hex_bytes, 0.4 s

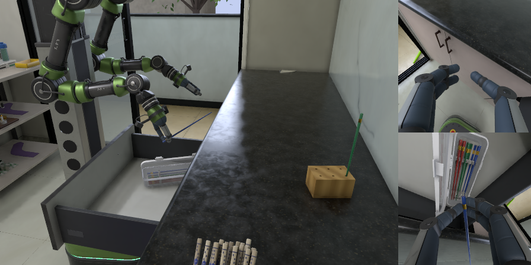R -129 526 1094, 27 94 23, -51 -7 86, 2, tips 0 -10 145, 12 9 147, -12 9 147. L -13 479 1534, 72 64 27, 35 0 -94, 20, tips 0 20 145, 12 -18 147, -12 -18 147. Base. Camera 727, 0 42 91, 100 1 0

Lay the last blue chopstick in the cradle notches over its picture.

B40950B31653B0BBBBFFF800800800800800800800800800800800800800800800D7E800800800800800800800800800800800800
